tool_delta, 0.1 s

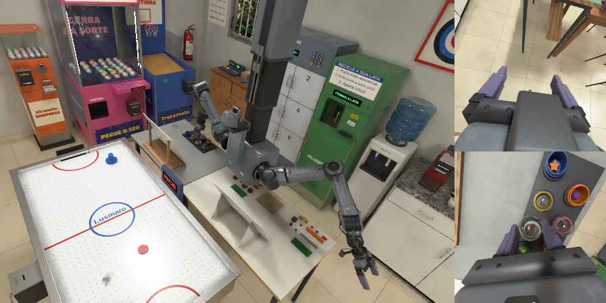R -101 1222 1833, -20 98 7, 33 0 94, 47. L 815 1111 612, 48 71 -52, -74 0 -68, 94. Base. Camera 1322, 8 60 80, 99 -13 0

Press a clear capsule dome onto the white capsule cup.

R474498517500500500490 L500500500 B500500500
